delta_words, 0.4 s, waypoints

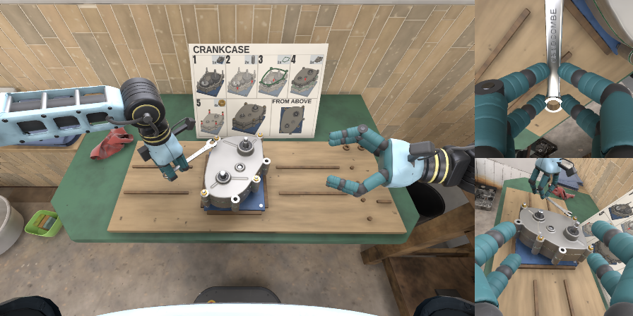R 190 353 240, -93 27 26, 16 -34 93, 70, tips 18 -43 129, 19 43 130, -19 43 129, -19 -43 130. L -167 481 299, 0 100 0, 69 0 -73, 6, tips 19 11 131, 19 -11 130, -19 -14 131, -19 14 131. Base. Head 0 55. Camera 606, 0 82 57, 100 0 0

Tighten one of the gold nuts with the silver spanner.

R right 0t500500501m500499500 L right 5 down 3 away 9 ccw 1 close 6t500477488i500539470m500538473r500461473 B500500500 E500500
